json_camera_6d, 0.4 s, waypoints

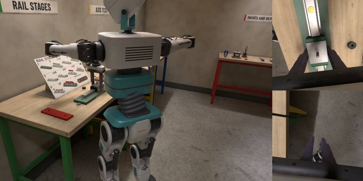R 129 -171 1649, -5 92 38, 94 17 -31, 22. L -299 -31 1444, -5 92 39, -93 -18 32, 58. Base. Camera 588, 5 -92 -38
{"right": {"position": [0.129, -0.171, 1.649], "rotation": [0.349, -0.341, 0.873, 0.936, 0.174, -0.307], "gripper": 0.022}, "left": {"position": [-0.299, -0.031, 1.444], "rotation": [-0.364, 0.346, -0.865, -0.930, -0.182, 0.319], "gripper": 0.058}, "base": [0.000, 0.000, 0.000]}

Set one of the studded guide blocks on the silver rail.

{"right": {"position": [0.129, -0.171, 1.649], "rotation": [0.350, -0.342, 0.872, 0.936, 0.173, -0.307], "gripper": 0.022}, "left": {"position": [-0.320, -0.014, 1.393], "rotation": [-0.364, 0.343, -0.866, -0.930, -0.181, 0.319], "gripper": 0.048}, "base": [0.000, 0.000, 0.000]}
